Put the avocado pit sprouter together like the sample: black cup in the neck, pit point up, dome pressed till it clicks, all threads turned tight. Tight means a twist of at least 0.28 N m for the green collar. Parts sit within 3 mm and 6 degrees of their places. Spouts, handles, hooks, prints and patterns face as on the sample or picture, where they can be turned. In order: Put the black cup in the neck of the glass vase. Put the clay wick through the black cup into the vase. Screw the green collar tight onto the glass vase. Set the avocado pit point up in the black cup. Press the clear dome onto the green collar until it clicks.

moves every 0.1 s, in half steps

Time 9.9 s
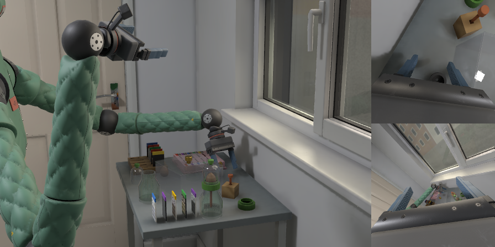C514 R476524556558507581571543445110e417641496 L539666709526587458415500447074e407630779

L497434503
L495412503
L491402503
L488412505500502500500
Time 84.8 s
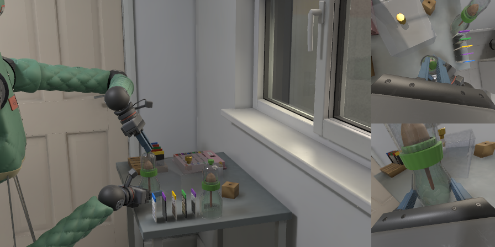C514 R466669667554522581583500444078e348691539 L466630665550586495490500401018e418587791

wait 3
L500504500
L500510500
L501516498
L502522499
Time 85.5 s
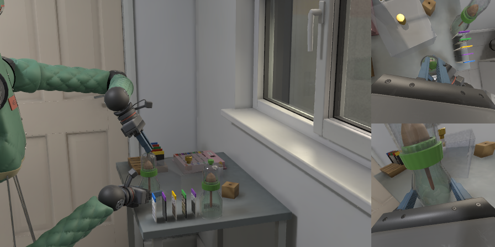C514 R466669667554522581583500444078e348690538 L466630665551586495490500401018e418588791

L502526499
L504530499e498512501
L504532499
hold
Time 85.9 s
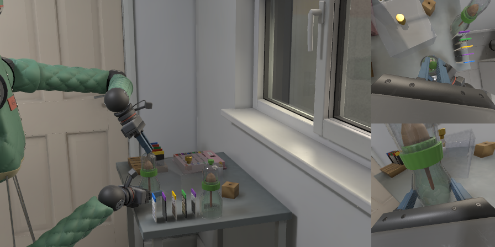C514 R466669667554521581583500444078e349691538 L466631665552585495490500401018e418587791

L504532499
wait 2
L502522499
L500514500
L498506499
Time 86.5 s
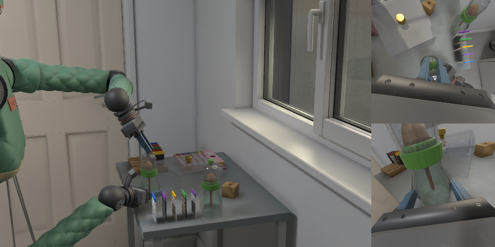C514 R466669667554521581583500445078e349691538 L466631665551586495490500401018e418588791

L496500499
L496496499
L496494499
hold
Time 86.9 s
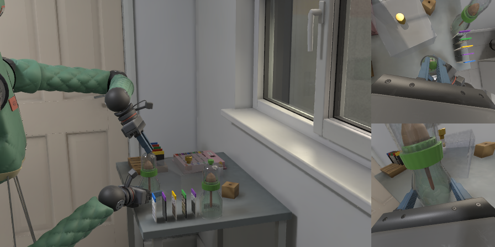C514 R466669667554521581583500445078e348691538 L466631665551586495490500401018e418588791

hold
R498498499500500500514 L496494499500500500522
hold
L496494501
hold
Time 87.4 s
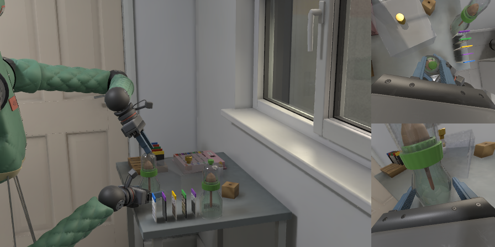C514 R466669667554521581583500445092e348691538 L466630664551586495490500401040e418587791

hold
hold
R495494496 L498492499
R489486488 L498478499
R481470473 L492456500
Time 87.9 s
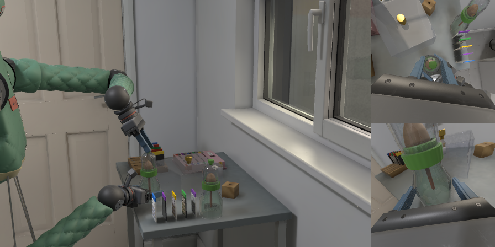C514 R465668666554521581583500445092e348690537 L466628665550586495490500401040e418586791

R471448458 L482434503e503460505
R468432455 L464426508500500500516
R472420462 L443434514
R480426475 L437452516500500500516
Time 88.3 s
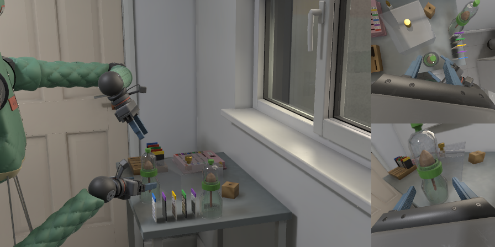C514 R459656658554521581583500445092e344688531 L459615666551586495490500401056e418578793

R489446486 L452472513
R495468494 L472486508
R499486498 L489494503
R498494499
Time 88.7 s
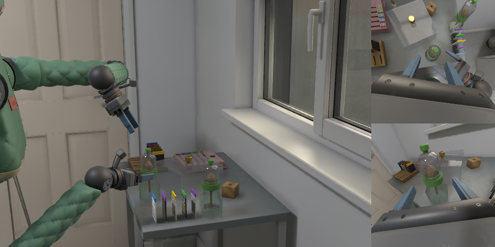C514 R458648656554521581583500445092e345688532 L453611668551586495490500401060e416577795

hold
hold
hold
hold
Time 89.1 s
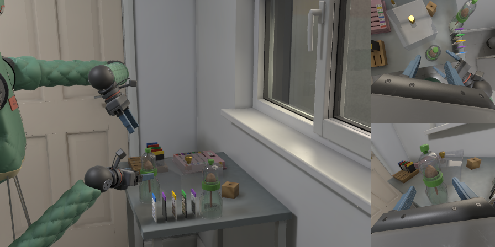C514 R458648656554521581583500445092e345688532 L453611668551586495490500401060e416577795

hold
hold
hold
hold
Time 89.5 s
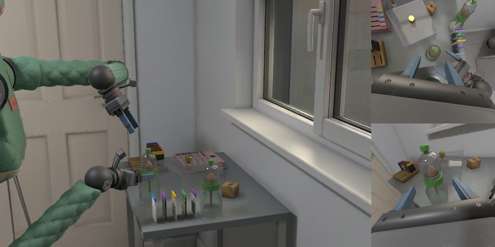C514 R458648656554521581583500445092e345688532 L453611668551586495490500401060e416577795

done
